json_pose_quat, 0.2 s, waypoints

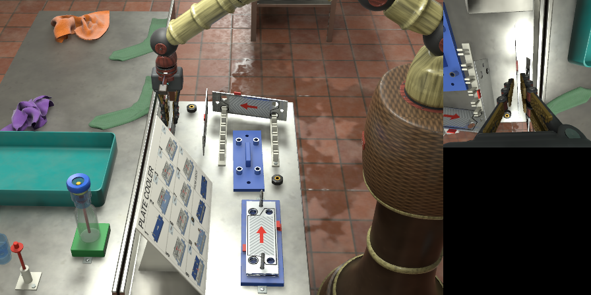R 802 -68 963, 0 0 -100, 100 8 0, 15. Base. Camera 467 1456 2160, 9 -76 -65, -99 -10 -1
{"arm": {"position": [0.802, -0.068, 0.963], "rotation": [0.000, 0.680, 0.733, -0.002], "gripper": 0.015}, "base": [0.000, 0.000, 0.000]}

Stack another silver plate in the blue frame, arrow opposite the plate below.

{"arm": {"position": [0.803, -0.068, 0.942], "gripper": 0.000}}
